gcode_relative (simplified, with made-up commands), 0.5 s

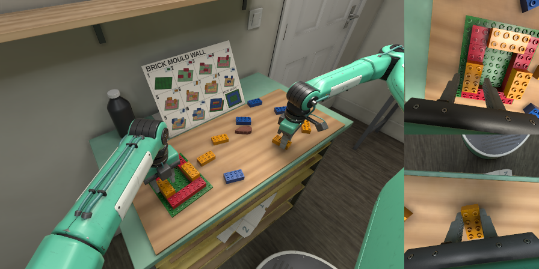R 418 -276 31, 0 1 -100, 2 100 1, 30. L 612 155 70, 0 0 -100, -17 -98 0, 44. Camera 287 315 600, 50 -52 -70, -74 -67 -4

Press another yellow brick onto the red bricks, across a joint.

T1 G91 G1 X44.8 Y63.3 Z20.7 A-0.4 B0.0 C-1.8 S20.3
T2 G91 G1 X61.4 Y43.3 Z33.4
